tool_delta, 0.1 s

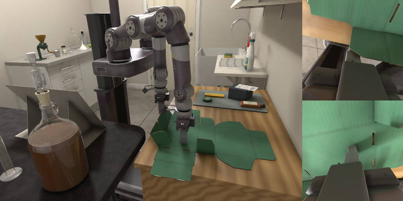R 114 505 718, 0 100 -1, -28 -1 -96, 0. L 32 499 988, 0 100 1, -28 1 -96, 0. Base. Camera 519, -2 40 92, 100 5 0

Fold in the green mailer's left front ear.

R498500507500500500501 L504511500500500500501 B500500500
